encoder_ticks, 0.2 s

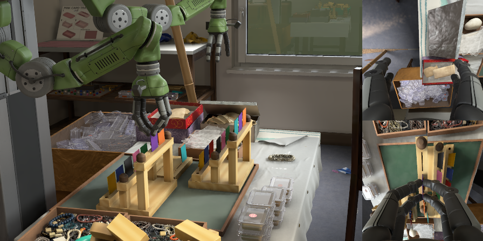R joints -16 -27 67 77 115 152 -50, 430 -102 217, 5 -1 -100, -100 -3 -5, 0, tips 18 -6 146, 18 6 146, -18 6 146, -18 -6 146. L joints 57 32 43 37 121 146 154, 383 668 293, 0 0 -100, 0 -100 0, 126, tips 18 74 147, 18 -74 147, -18 -74 147, -18 74 147. Torso joints 752. Base. Camera 980 -1340 621, -34 90 -27, 94 35 -3
1867,1746,2808,2921,3357,3778,1479,0,18,-6,146,18,6,146,-18,6,146,-18,-6,146,2700,2413,2535,2469,3427,3712,3799,126,18,74,147,18,-74,147,-18,-74,147,-18,74,147,752,0,0,2048

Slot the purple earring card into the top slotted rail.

1868,1744,2809,2923,3358,3779,1478,0,19,3,141,18,-8,139,-18,-9,139,-18,10,138,2700,2412,2537,2469,3426,3713,3799,126,18,74,147,18,-74,147,-18,-74,147,-18,74,147,752,0,0,2048
